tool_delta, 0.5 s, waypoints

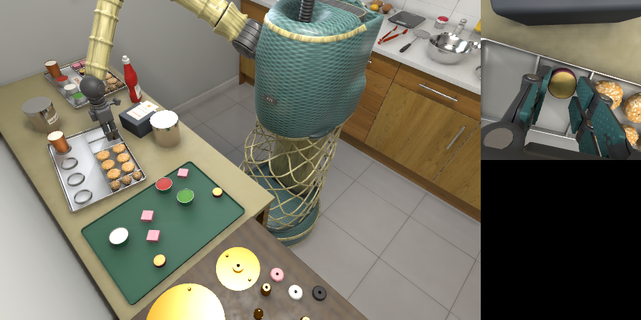R -537 887 942, 0 100 0, 57 0 -82, 35. Base. Camera 938, 2 74 67, 100 -2 0

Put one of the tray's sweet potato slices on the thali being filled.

R500500518499500500507
